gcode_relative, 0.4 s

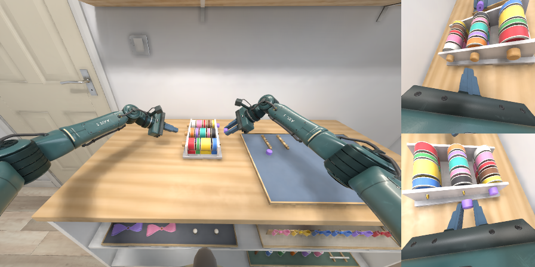R 669 -114 849, 24 64 -73, 95 -1 31, 23. L 671 141 846, 40 -71 -58, -83 -1 -56, 0. Base. Head 1 33. Camera 118 2 1190, 84 2 -55, 3 -100 0

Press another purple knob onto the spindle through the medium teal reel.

T1 G91 G1 X-0.4 Y16.6 Z-16.7 A0.1 B-0.5 C0.5 S0.0
T2 G91 G1 X0.2 Y-22.6 Z-15.7 A0.5 B0.1 C-0.6 S0.5
